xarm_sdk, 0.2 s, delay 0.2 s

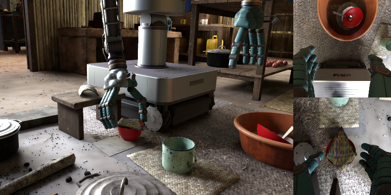R 211 -401 91, 38 -10 -92, -21 -98 2, 146, tips 0 -89 232, 37 85 235, 0 86 235, -37 85 234. L 552 0 366, 0 0 -100, 0 -100 0, 202, tips 0 120 232, 37 -117 234, 0 -117 234, -37 -117 234. Camera 1002 -1167 478, -64 73 -25, 74 67 3
right.set_servo_cartesian([211.2, -400.6, 91.4, 178.9, -23.0, -11.8])
right.set_gripper_position(617)
right.move_thumb(0.0, -88.7, 232.3)
right.move_index(36.8, 85.2, 234.6)
right.move_middle(0.0, 86.1, 234.9)
right.move_ring(-36.8, 85.4, 234.4)
left.set_servo_cartesian([552.1, 0.0, 365.8, -179.9, 0.1, 0.0])
left.set_gripper_position(850)
left.move_thumb(0.0, 119.6, 231.8)
left.move_index(36.8, -116.9, 234.5)
left.move_middle(0.0, -116.9, 234.5)
left.move_ring(-36.8, -116.9, 234.5)

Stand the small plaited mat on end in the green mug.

right.set_servo_cartesian([211.3, -400.0, 88.2, 178.9, -23.0, -11.8])
right.set_gripper_position(614)
right.move_thumb(0.0, -87.4, 232.3)
right.move_index(36.9, 83.9, 234.6)
right.move_middle(0.0, 84.9, 234.9)
right.move_ring(-36.9, 84.9, 234.4)
left.set_servo_cartesian([552.1, -0.2, 365.7, -180.0, 0.1, 0.0])
